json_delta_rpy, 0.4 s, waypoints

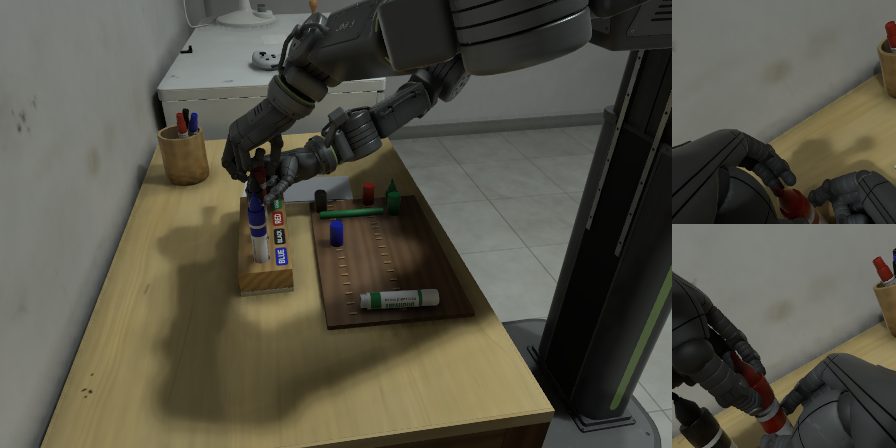R 571 19 828, 47 82 -33, 87 -50 1, 6, tips 13 26 104, 13 51 106, 6 38 52, -9 36 47, -19 35 43. L 571 20 874, 1 -16 -99, -100 -8 0, 27, tips 12 -20 104, 20 -59 105, 5 -59 105, -8 -34 55, -18 -33 50. Base. Camera 555 682 1195, -13 -83 -54, -99 16 -1

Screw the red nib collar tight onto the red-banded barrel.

{"right": {"position": {"x": -0.4, "y": 0.1, "z": -0.5}, "rotation": {"roll": -0.2, "pitch": 0.7, "yaw": 0.0}, "grip": 0.00, "thumb": {"thumb_x": 1.3, "thumb_y": 18.1, "thumb_z": -6.2}, "index": {"index_x": 3.0, "index_y": -19.7, "index_z": -8.2}, "middle": {"middle_x": 0.0, "middle_y": -0.4, "middle_z": 0.5}, "ring": {"ring_x": -0.1, "ring_y": 0.1, "ring_z": 0.7}, "little": {"little_x": 0.3, "little_y": 0.0, "little_z": 0.0}}, "left": {"position": {"x": -0.1, "y": -1.0, "z": -0.6}, "rotation": {"roll": 0.4, "pitch": 0.2, "yaw": -0.1}, "grip": 0.25, "thumb": {"thumb_x": 0.0, "thumb_y": -3.5, "thumb_z": 0.0}, "index": {"index_x": 0.0, "index_y": 3.5, "index_z": 0.0}, "middle": {"middle_x": 1.0, "middle_y": 4.5, "middle_z": 0.0}, "ring": {"ring_x": 0.0, "ring_y": 0.0, "ring_z": -0.6}, "little": {"little_x": 0.3, "little_y": 0.0, "little_z": 0.2}}, "base": {"forward": 0.6, "left": -0.4, "turn_left": 0.0}}
